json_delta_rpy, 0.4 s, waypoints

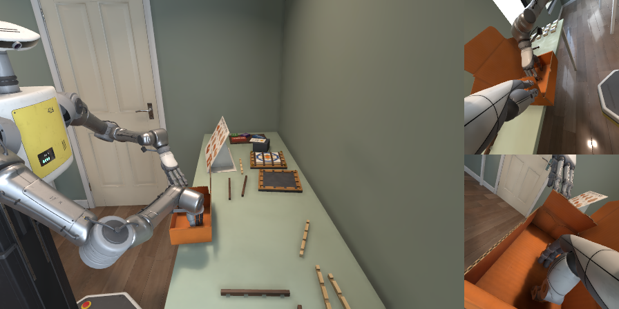R 547 99 799, 0 0 -100, 3 100 0, 47, tips 13 19 134, 25 84 136, 6 82 135, -11 84 131. L 418 335 905, -6 10 -99, -59 80 12, 39, tips 30 -105 101, 26 -154 106, 4 -165 110, -19 -156 105. Base. Camera 651 -824 1524, 7 92 -39, 100 -8 -2

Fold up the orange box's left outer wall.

{"right": {"position": {"x": -0.4, "y": -2.3, "z": -11.1}, "rotation": {"roll": -0.5, "pitch": 0.2, "yaw": -0.1}, "grip": 0.49, "thumb": {"thumb_x": 0.1, "thumb_y": 0.3, "thumb_z": 0.7}, "index": {"index_x": 0.5, "index_y": 2.6, "index_z": 0.3}, "middle": {"middle_x": 0.0, "middle_y": 5.0, "middle_z": 1.0}, "ring": {"ring_x": 0.0, "ring_y": -0.2, "ring_z": 0.0}}, "left": {"position": {"x": 58.1, "y": -5.9, "z": 41.5}, "rotation": {"roll": -1.0, "pitch": 0.1, "yaw": -20.2}, "grip": 0.39, "thumb": {"thumb_x": 0.0, "thumb_y": 0.0, "thumb_z": 0.1}, "index": {"index_x": 3.9, "index_y": -2.4, "index_z": -3.9}, "middle": {"middle_x": 0.4, "middle_y": -0.4, "middle_z": 0.4}, "ring": {"ring_x": 0.2, "ring_y": -0.2, "ring_z": -0.5}}}
